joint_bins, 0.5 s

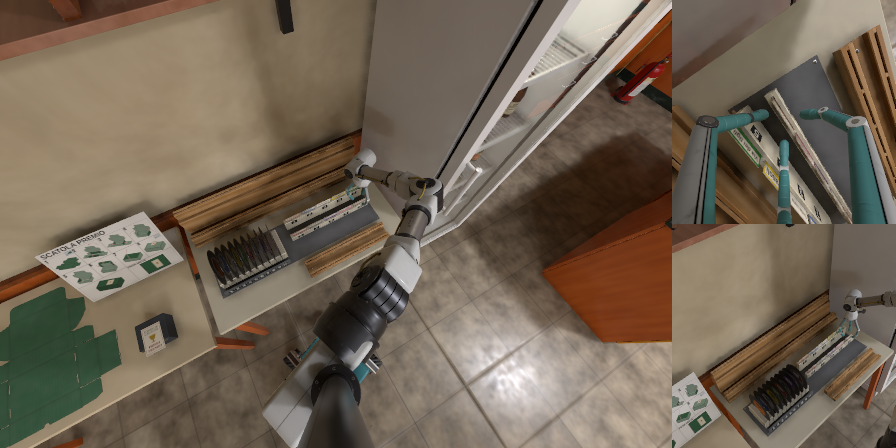R joints 25 75 -51 77 82 -64 -101, 395 -670 84, -3 3 -100, -16 99 3, 54, tips 0 -34 200, 29 17 199, -29 17 199. Torso joints 531. Base. Head -49 64. Camera 15 -60 1270, 29 -32 -90, -75 -66 0

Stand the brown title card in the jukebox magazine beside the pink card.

105 190 119 229 125 161 192 79 128 128 128 127 127 128 128 128 128 128 128 128 128 128 128
